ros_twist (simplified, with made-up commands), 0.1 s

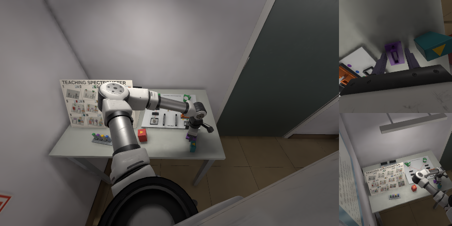R 563 -286 16, -1 0 -100, -78 63 1, 49. Base. Head -20 48. Camera 244 -27 655, 63 -23 -74, -34 -94 0

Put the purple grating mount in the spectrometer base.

twist: {linear: {x: 0.000, y: 0.000, z: 0.000}, angular: {x: 0.00, y: 0.00, z: 0.00}}
gripper: {position: 0.030}
cmd_vel: {linear: {x: 0.000, y: 0.000}, angular: {z: 0.00}}
head: {pan: 0.00, tilt: 0.00}
